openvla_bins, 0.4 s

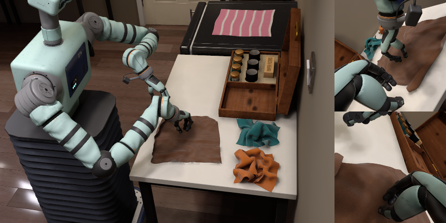R 62 70 1624, 10 77 63, 79 -45 42, 11, tips 13 28 104, 17 50 106, 3 51 105. L -33 -40 1665, 9 77 63, -88 -23 41, 22, tips 13 -22 104, 18 -57 106, 4 -57 105. Base. Camera 1087, -10 -77 -62

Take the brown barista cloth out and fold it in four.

128 128 128 128 128 128 41 128 128 128 129 128 127 128 128 128 129 154 128 139 115 142 71 128 128 128 128 128 128 128 128 128 128 128 128
